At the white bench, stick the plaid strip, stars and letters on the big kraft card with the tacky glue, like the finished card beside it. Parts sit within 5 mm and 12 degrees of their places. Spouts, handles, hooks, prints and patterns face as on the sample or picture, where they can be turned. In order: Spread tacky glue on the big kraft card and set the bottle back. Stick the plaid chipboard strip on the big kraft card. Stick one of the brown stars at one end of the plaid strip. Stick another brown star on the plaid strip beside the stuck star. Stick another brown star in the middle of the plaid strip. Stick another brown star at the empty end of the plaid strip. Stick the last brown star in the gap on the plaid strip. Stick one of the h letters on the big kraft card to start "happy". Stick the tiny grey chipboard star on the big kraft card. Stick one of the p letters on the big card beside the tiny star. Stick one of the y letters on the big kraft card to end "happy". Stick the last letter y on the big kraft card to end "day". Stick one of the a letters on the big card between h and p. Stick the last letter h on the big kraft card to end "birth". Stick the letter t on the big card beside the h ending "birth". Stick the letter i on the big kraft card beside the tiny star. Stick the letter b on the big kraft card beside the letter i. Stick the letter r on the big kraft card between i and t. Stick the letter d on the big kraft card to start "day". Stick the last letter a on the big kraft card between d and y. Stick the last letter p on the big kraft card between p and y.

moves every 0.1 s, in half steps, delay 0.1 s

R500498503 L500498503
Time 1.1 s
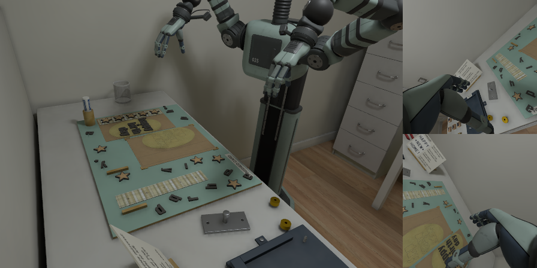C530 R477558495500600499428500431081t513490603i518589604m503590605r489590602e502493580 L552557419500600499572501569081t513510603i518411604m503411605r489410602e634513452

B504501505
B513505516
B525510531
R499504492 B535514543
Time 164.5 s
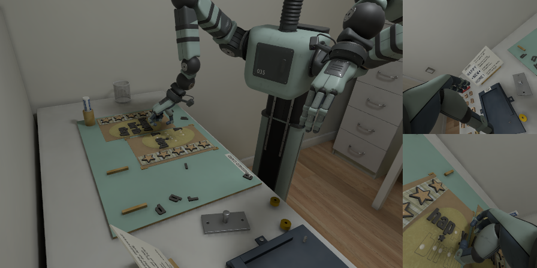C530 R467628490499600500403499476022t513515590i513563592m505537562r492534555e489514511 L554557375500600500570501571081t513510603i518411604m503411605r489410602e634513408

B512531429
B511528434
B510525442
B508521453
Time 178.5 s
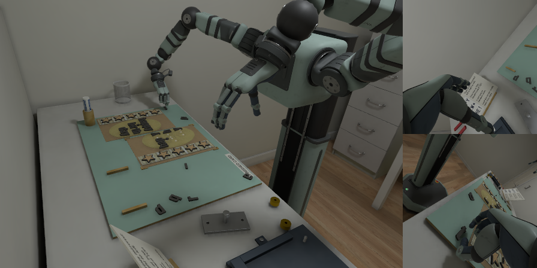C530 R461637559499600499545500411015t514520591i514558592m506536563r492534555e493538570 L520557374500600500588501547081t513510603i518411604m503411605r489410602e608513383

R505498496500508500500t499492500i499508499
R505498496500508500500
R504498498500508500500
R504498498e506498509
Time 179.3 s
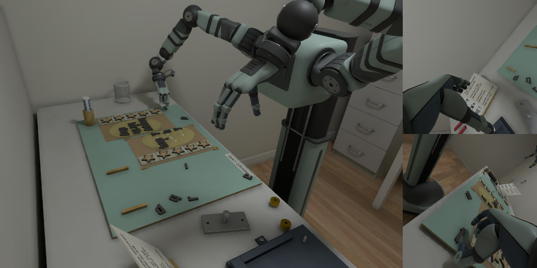C530 R462637558500600499538499407027t513512591i513567591m506536563r492534555e494536572 L520557374500600500588501547081t513510603i518411604m503411605r489410602e608513383

R501508498
R501518498500502500500
R503522500
R503520500500502500500
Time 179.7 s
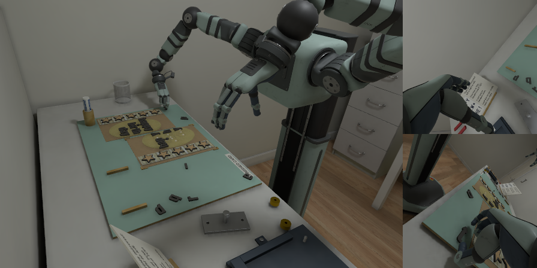C530 R462640557500600499537499407027t513512591i513567591m506536563r492534555e493539572 L520557374500600500588501547081t513510603i518411604m503411605r489410602e608513383

R503516500
R503512500
hold
hold
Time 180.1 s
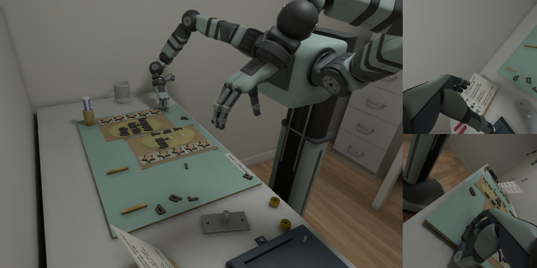C530 R462643557500600499536499407027t513512591i513567591m506536563r492534555e493541572 L520557374499600500588501547081t513510603i518411604m503411605r489410602e608513383

hold
Rt500502500i500499501
Rt501505500i501495501
hold
Ri500495500
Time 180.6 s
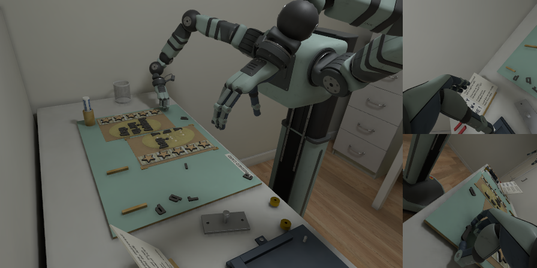C530 R462643557500600499537499407022t514515591i514564591m506536563r492534555e493541572 L520557374499600500588501547081t513510603i518411604m503411605r489410602e608513383

Rt500502500i500495500
Ri501495500
Rt499497500i500499500
Rt499500499i500498499m500500499r500500499
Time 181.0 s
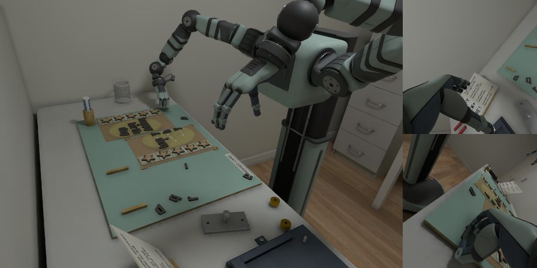C530 R462643557500600499537499407020t514516591i514560591m506536563r492534555e493541572 L520557374499600500588501547081t513510603i518411604m503411605r489410602e608513383

Rt500504499i500496499m500500497r500500497
Rt501506499
Ri501494499m500500497
R503494500t501506499i501493499m500500497r500500498
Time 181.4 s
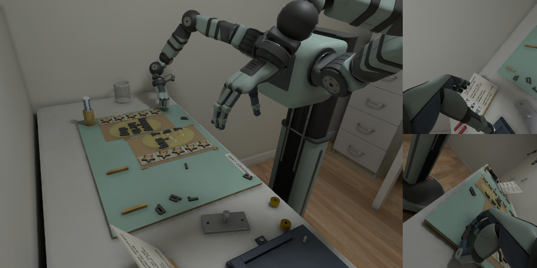C530 R462643557500600499536499407018t514517590i514560591m506536560r492534553e493541572 L520557374499600500588501547081t513510603i518411604m503411605r489410602e608513383

R503486500r500500498
R503478500m500500497r500500498
R503472500t500506498r500500498
R503476500
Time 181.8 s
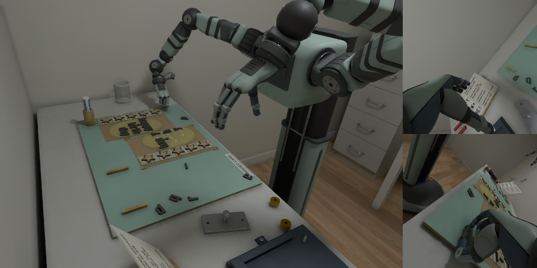C530 R462639557500600499537499407018t514517591i514560592m506536556r492534550e493538572 L520557374500600500588501547081t513510603i518411604m503411605r489410602e608513383

R503482500m500500498r500500498
hold
hold
Ri501493497m500501499r500501499
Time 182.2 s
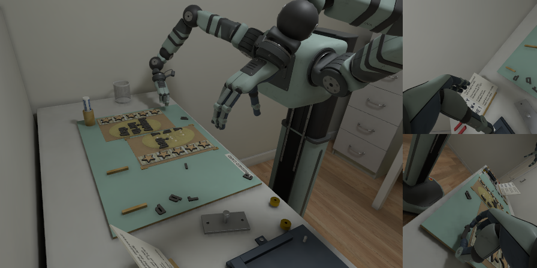C530 R462637557500600499537499407018t514518591i514560592m506536554r492534548e494536572 L520557374500600500588501547081t513510603i518411604m503411605r489410602e608513383

hold
R501496498500502500500
R504494488500508500500
R507492475500516500500m500501499r500501499
R511492456500528500500
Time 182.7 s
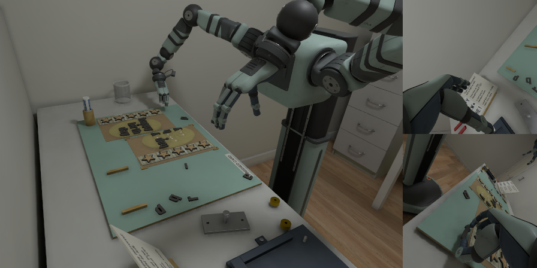C530 R462636555500600499531499405018t514518591i514560592m506537553r492535547e494534572 L520557374500600500588501547081t513510603i518411604m503411605r489410602e608513383

R513496437502540501500
R515498421502552501500
R515498411500558500500
R516498407500560500500
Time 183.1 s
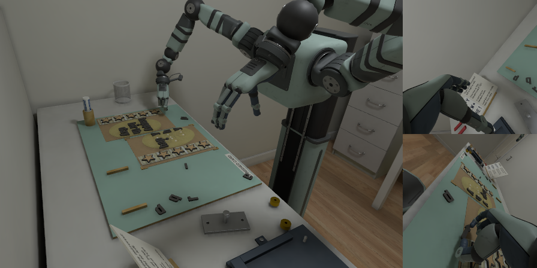C530 R465636538500600500494500400019t514518591i514560592m506538553r492536547e496528570 L520557374500600500588501547081t513510603i518411604m503411605r489410602e608513383

R517498405499562502500
R516500407499562502500
R516500407500562500500e484498468
R516498407502562501500
